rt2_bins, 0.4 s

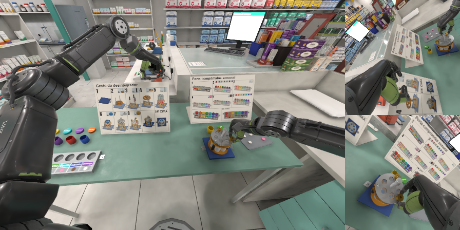R 497 -200 115, 0 0 -100, 97 26 0, 10, tips 14 29 124, 16 63 126, 7 45 69, -10 41 63, -22 40 56. L 604 200 321, 0 0 -100, -64 77 0, 16, tips 17 -25 107, 17 -69 108, 7 -44 74, -10 -41 66, -21 -39 60. Base. Camera 107 15 551, 74 14 -65, 19 -98 0

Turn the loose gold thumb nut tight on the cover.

0 128 128 128 128 128 128 221 118 129 128 137 127 128 128 128 128 128 128 128 128 128 128 128 128 128 128 128 128 211 128 128 128 128 128 128 128 128 128 128 128 128 128 128 128 128 128 128
